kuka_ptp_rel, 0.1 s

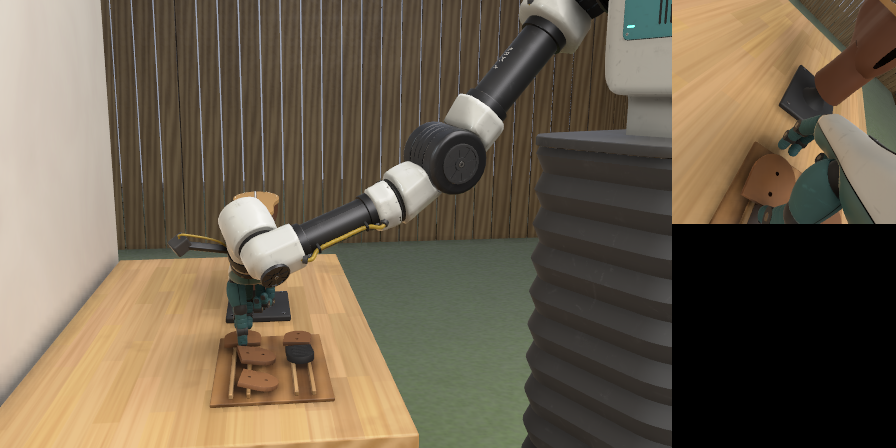R joints 33 8 37 -30 -82 112, 472 -424 31, 0 -1 -100, -34 -94 1, 66, tips 15 6 124, 24 87 126, 6 87 125, -10 40 66, -21 39 60. Torso joints 448. Base. Camera 809 596 420, -44 -88 -20, -89 45 0

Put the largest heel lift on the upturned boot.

PTP_REL {A1 0.00, A2 -0.14, A3 -0.33, A4 -0.12, A5 0.23, A6 0.27}
GRIP(66.3)
